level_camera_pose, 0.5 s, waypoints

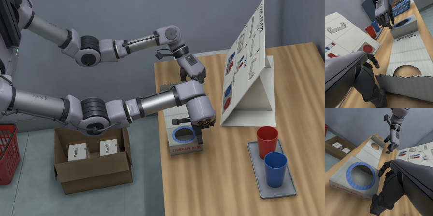R -13 1201 1225, 1 100 -1, 4 1 100, 33, tips 15 13 111, 24 79 112, 5 44 74, -11 40 66, -27 37 59. L -28 1233 1502, 2 99 -12, -65 10 75, 36, tips 12 -11 112, 24 -80 112, 5 -43 74, -11 -40 66, -27 -38 59. Base. Camera 1253, -8 66 75, 99 12 0
R497800556501600499504501600033t500500500i500500500m500500500r500500500l500500500 L493808625502599488435510575036t500500500i500500500m500500500r500500500l500500500 B500500500

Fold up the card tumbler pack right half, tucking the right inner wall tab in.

R496803556501600497505503600037i501509504r500500499l500501500 L493798621503597477435519574031t507495497i500500501l500500499
